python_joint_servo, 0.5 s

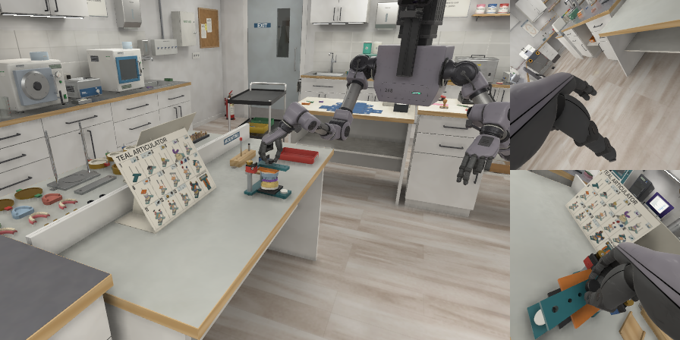R joints 34 -1 80 -26 -85 41, 631 -336 155, 2 0 -100, 71 -70 1, 21, tips 15 29 124, 22 64 125, 5 65 126, -12 41 58, -27 39 53. L joints 7 40 129 40 -89 16, 470 361 214, 0 0 -100, -98 17 0, 96, tips 15 10 124, 26 -103 125, 5 -104 125, -11 -40 66, -27 -37 59. Torso joints 733. Base. Camera 1729 465 650, -72 -58 -37, -63 78 0
right.servo_j([0.597, -0.013, 1.390, -0.449, -1.484, 0.708])
right.gripper.move(0.021)
right.move_thumb(0.015, 0.029, 0.124)
right.move_index(0.022, 0.064, 0.125)
right.move_middle(0.005, 0.065, 0.126)
right.move_ring(-0.012, 0.041, 0.058)
right.move_little(-0.027, 0.039, 0.053)
left.servo_j([0.123, 0.705, 2.244, 0.694, -1.552, 0.276])
left.gripper.move(0.096)
left.move_thumb(0.015, 0.010, 0.124)
left.move_index(0.026, -0.103, 0.125)
left.move_middle(0.005, -0.104, 0.125)
left.move_ring(-0.011, -0.040, 0.066)
left.move_little(-0.027, -0.037, 0.059)
torso.move(0.733)
base.move(0.000, 0.000, 0.000)

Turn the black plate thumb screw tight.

right.servo_j([0.908, -0.077, 0.769, -0.709, -1.810, 1.714])
right.gripper.move(0.006)
right.move_thumb(0.017, 0.043, 0.120)
right.move_index(0.022, 0.058, 0.123)
right.move_middle(0.005, 0.056, 0.122)
right.move_ring(-0.012, 0.042, 0.056)
right.move_little(-0.027, 0.040, 0.051)
left.servo_j([0.121, 0.709, 2.245, 0.697, -1.549, 0.278])
left.move_middle(0.005, -0.105, 0.125)
left.move_little(-0.027, -0.038, 0.059)
